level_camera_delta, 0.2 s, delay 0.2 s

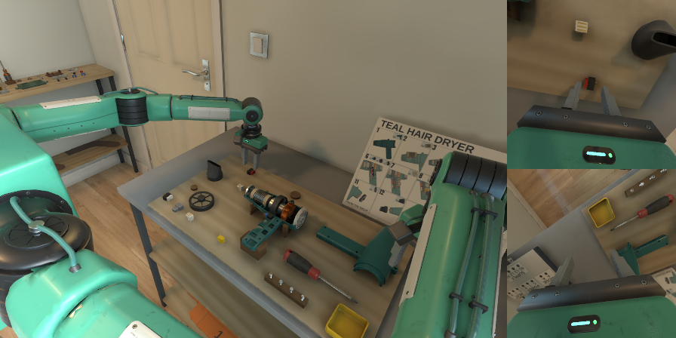R 291 441 299, 0 100 -1, -51 1 86, 72. L -2 596 867, -1 100 0, -80 -1 61, 39. Base. Camera 651, 1 58 81, 100 -2 0

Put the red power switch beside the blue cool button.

R500500500 L500506500500500499503 B500500500
